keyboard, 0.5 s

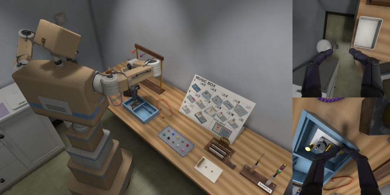R -124 1026 1084, 0 100 0, 23 0 97, 3, tips 0 -10 146, 0 10 147. L -631 918 1379, 8 95 31, 83 10 -54, 44, tips 0 30 146, 0 -30 146. Base. Camera 1069, -3 69 73, 100 4 0

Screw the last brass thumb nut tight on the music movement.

R> r22 s2 e3 x1 thumb 0 -2 0 index 0 2 0 L> d1 r1 s1 x1
